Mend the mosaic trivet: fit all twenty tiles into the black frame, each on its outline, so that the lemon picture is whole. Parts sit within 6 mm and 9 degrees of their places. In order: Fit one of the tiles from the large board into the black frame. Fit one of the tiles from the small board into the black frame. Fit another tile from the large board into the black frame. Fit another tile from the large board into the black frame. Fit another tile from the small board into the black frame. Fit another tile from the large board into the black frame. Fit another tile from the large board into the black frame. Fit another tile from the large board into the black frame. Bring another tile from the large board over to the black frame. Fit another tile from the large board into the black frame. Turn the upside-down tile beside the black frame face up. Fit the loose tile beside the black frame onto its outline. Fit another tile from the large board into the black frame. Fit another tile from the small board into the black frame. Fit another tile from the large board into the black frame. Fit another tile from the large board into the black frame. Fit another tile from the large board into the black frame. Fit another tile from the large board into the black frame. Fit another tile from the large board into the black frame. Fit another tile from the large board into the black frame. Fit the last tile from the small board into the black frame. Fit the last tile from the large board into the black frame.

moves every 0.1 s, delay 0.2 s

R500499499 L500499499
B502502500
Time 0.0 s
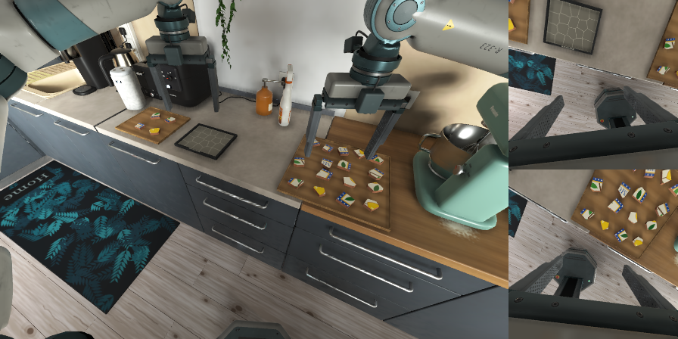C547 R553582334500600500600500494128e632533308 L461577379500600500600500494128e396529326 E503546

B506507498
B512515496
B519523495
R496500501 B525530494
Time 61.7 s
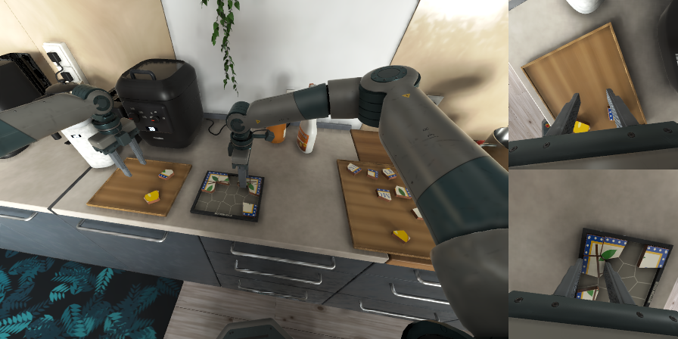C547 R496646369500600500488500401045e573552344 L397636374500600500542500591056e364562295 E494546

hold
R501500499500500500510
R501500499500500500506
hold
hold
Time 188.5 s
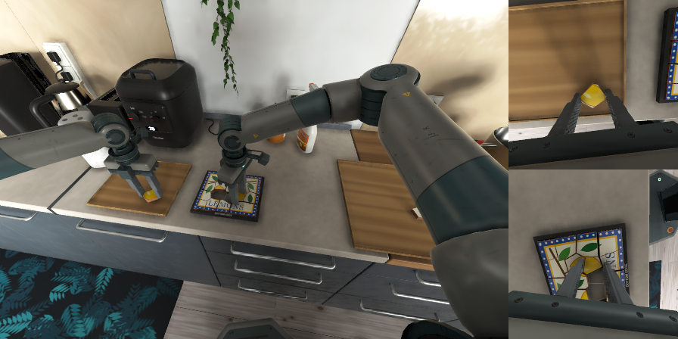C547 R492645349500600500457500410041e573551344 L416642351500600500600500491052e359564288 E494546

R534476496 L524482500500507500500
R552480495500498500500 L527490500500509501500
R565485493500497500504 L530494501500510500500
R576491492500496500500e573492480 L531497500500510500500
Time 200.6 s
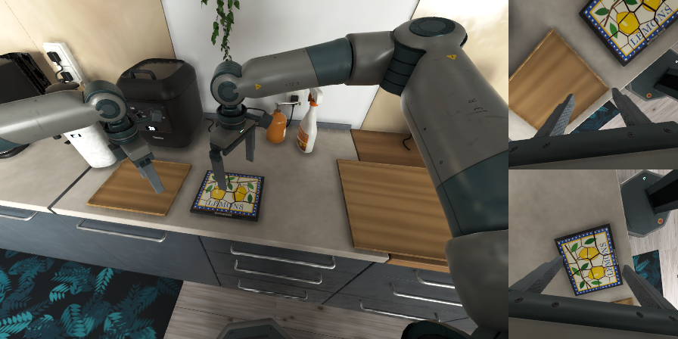C547 R492613349500600500446500416128e576532341 L427623346500600500572500431080e361556292 E494546

R501499499
hold
hold
hold
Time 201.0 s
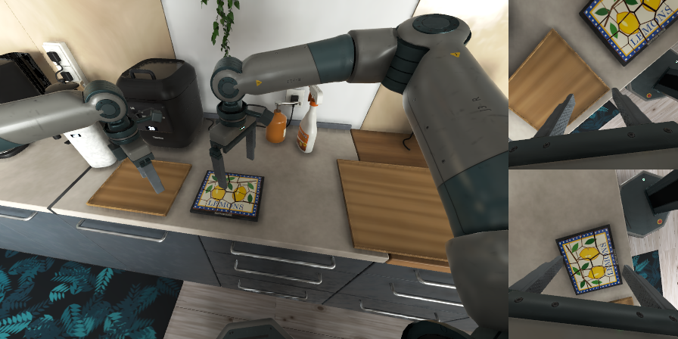C547 R493613349500600500446500416128e576531341 L427623346500600500572500431080e361555292 E494546

hold
hold
hold
hold
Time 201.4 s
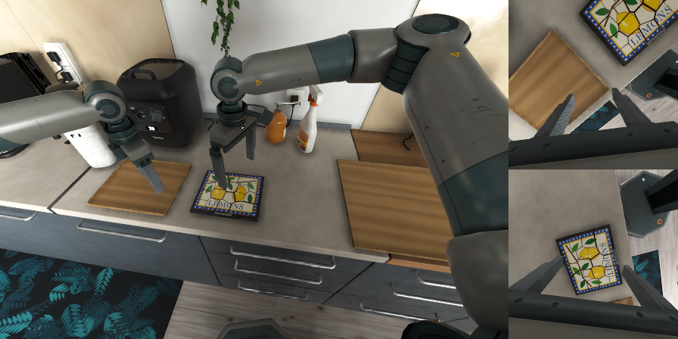C547 R493613349500600500446500416128e576531341 L427623346500600500572500431080e361555292 E494546

hold
hold
hold
hold
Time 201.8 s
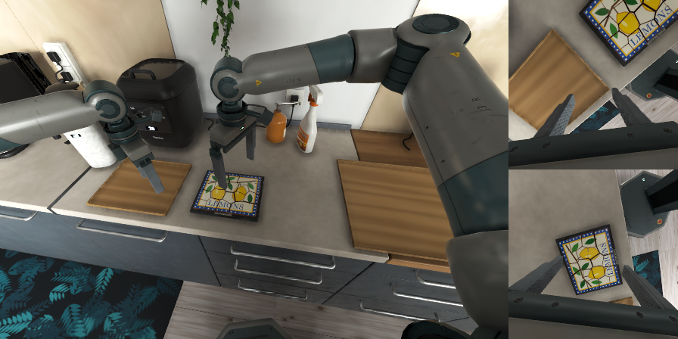C547 R493613349500600500446500416128e576531341 L427623346500600500572500431080e361555292 E494546

done
